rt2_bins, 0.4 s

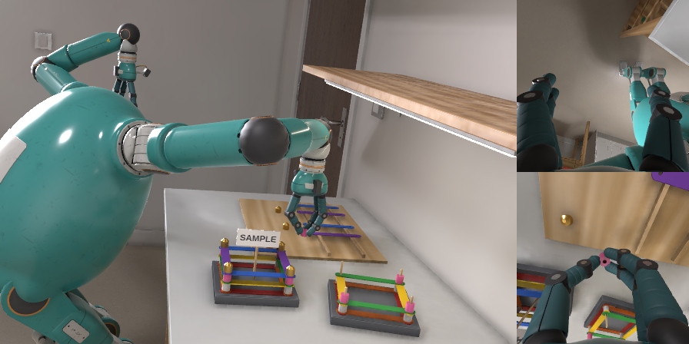R 415 -394 78, 0 -1 -100, 98 -22 1, 4, tips 0 -12 145, 12 10 147, -12 10 147. L 265 390 236, 0 -1 -100, 0 -100 1, 126, tips 0 75 145, 12 -74 147, -12 -74 147. Base. Camera -450 -1351 537, 58 78 -25, 82 -57 11

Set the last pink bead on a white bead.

0 111 57 144 128 125 128 255 128 128 128 128 128 128 128 128 128 128 128 128 128 128 128 0 128 128 128 128 128 128 128 128 128 128 128 128
